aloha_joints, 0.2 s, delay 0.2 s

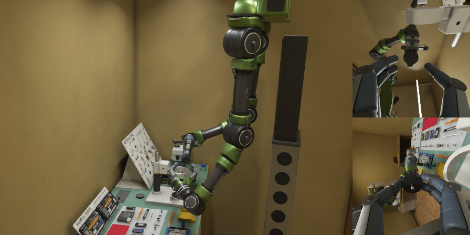R joints -19 -3 72 109 -95 60, 331 113 1026, -17 92 -35, 22 -31 -93, 33, tips 0 -24 145, 12 26 146, -12 26 146. L joints 47 -7 50 108 -101 139, 320 173 1002, 18 -93 32, 96 23 15, 54, tips 0 37 145, 12 -35 146, -12 -35 146. Torso joints 832. Base. Camera -105 1579 1591, 31 -92 -23, -95 -32 3
[0.825, -0.126, 0.871, 1.886, -1.759, 2.421, 0.43, 0.000, 0.037, 0.145, 0.012, -0.035, 0.146, -0.012, -0.035, 0.146, -0.336, -0.058, 1.256, 1.900, -1.655, 1.042, 0.26, 0.000, -0.024, 0.145, 0.012, 0.026, 0.146, -0.012, 0.026, 0.146, 0.832, 0.000, 0.000, 0.000]

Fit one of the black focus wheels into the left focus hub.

[0.627, -0.229, 1.032, 2.032, -1.605, 2.421, 0.43, 0.000, 0.037, 0.145, 0.012, -0.035, 0.146, -0.012, -0.035, 0.146, -0.335, -0.057, 1.255, 1.900, -1.655, 1.042, 0.15, 0.000, -0.004, 0.137, 0.012, 0.007, 0.140, -0.012, 0.010, 0.141, 0.832, 0.000, 0.000, 0.000]
